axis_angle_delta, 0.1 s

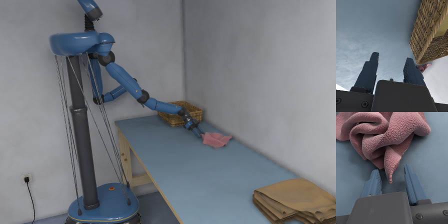R 659 -429 26, 33 -64 -69, -91 -40 -8, 41. L 445 112 170, 30 -50 -81, 88 -19 44, 45. Base. Camera -343 -2194 788, 38 88 -28, 91 -41 -5

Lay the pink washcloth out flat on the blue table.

right position: 0.2 -0.3 0.0; gripper: 1.6
left position: 0.0 0.0 0.0
base: 0.0 0.0 0.0
